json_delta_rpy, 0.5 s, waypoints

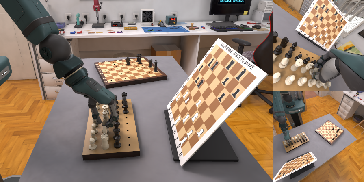R 574 -147 908, 0 0 -100, 95 -30 -1, 15, tips 15 32 124, 23 62 126, 7 61 126. Camera 675 -660 1274, -1 89 -46, 100 1 0

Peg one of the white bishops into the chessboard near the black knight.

{"arm": {"position": {"x": 0.1, "y": 0.0, "z": -2.1}, "rotation": {"roll": -0.1, "pitch": -0.1, "yaw": 0.0}, "grip": 0.00, "thumb": {"thumb_x": 0.0, "thumb_y": 5.0, "thumb_z": 0.0}, "index": {"index_x": 0.0, "index_y": -7.0, "index_z": 0.0}, "middle": {"middle_x": 0.0, "middle_y": -6.0, "middle_z": 0.0}}}
